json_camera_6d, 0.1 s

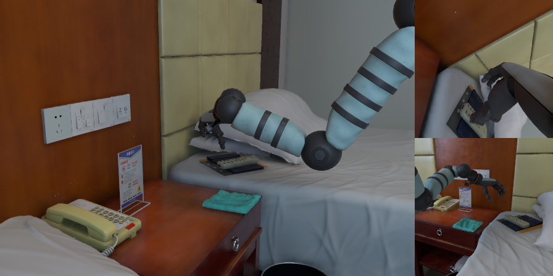R 21 3 1304, 15 72 67, -60 -47 64, 76, tips 15 2 125, 25 92 126, 5 93 126, -15 93 122, -37 88 109. Base. Camera 1007, 0 -97 -22
{"arm": {"position": [0.021, 0.003, 1.304], "rotation": [-0.786, 0.503, -0.361, -0.599, -0.475, 0.645], "gripper": 0.076, "thumb": [0.015, 0.002, 0.125], "index": [0.025, 0.092, 0.126], "middle": [0.005, 0.093, 0.126], "ring": [-0.015, 0.093, 0.122], "little": [-0.037, 0.088, 0.109]}, "base": [0.000, 0.000, 0.000]}

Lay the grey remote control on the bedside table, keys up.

{"arm": {"position": [0.052, 0.007, 1.345], "rotation": [-0.747, 0.586, -0.316, -0.607, -0.405, 0.684], "gripper": 0.075, "thumb": [0.015, 0.002, 0.125], "index": [0.025, 0.091, 0.126], "middle": [0.005, 0.093, 0.126], "ring": [-0.015, 0.093, 0.122], "little": [-0.037, 0.091, 0.108]}, "base": [0.000, 0.000, 0.000]}
